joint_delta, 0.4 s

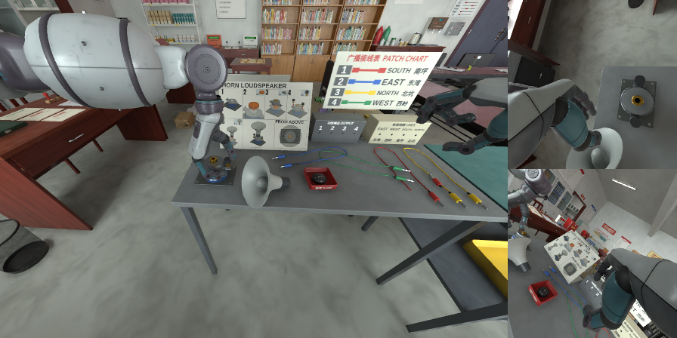R joints 151 91 -102 123 98 -38 -7, 660 -357 1076, 41 19 -89, 69 57 44, 38, tips 22 18 144, 22 98 145, 9 54 93. L joints 144 49 -104 116 111 -90 -159, 634 154 946, 28 -42 -86, 67 -55 49, 36, tips 21 -29 153, 30 -87 154, 6 -86 154. Torso joints 316. Base. Camera 251 12 1273, 74 11 -66, 14 -99 0

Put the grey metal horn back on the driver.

R501499501498501498500501t500501500i500500500m500500500 L454618519652371717482500t500500500 T499 B500500500
